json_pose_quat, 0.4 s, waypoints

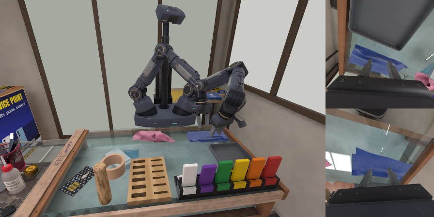R 394 190 981, 26 11 -96, -37 93 1, 44. L 479 227 982, -27 -11 -96, 38 -93 0, 44. Base. Camera 1122 -107 1405, -91 8 -40, 8 100 2
{"right": {"position": [0.394, 0.190, 0.981], "rotation": [0.142, -0.185, 0.972, 0.031], "gripper": 0.044}, "left": {"position": [0.479, 0.227, 0.982], "rotation": [0.027, 0.971, 0.189, -0.143], "gripper": 0.044}, "base": [0.000, 0.000, 0.000]}

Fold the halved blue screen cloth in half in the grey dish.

{"right": {"position": [0.403, 0.207, 0.943], "rotation": [0.176, -0.002, 0.984, -0.001]}, "left": {"position": [0.460, 0.210, 0.944], "rotation": [0.001, 0.985, -0.001, -0.173]}}
